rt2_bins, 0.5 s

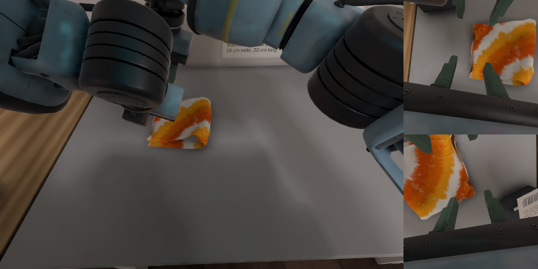R 606 103 107, 1 26 -96, 12 96 26, 46. L 513 107 108, 59 20 -78, -10 -94 -32, 46. Base. Head 0 50. Camera 235 0 353, 64 0 -77, 0 -100 0

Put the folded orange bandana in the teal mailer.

0 126 90 128 114 136 137 140 124 88 127 112 134 135 139 128 128 128 128 128
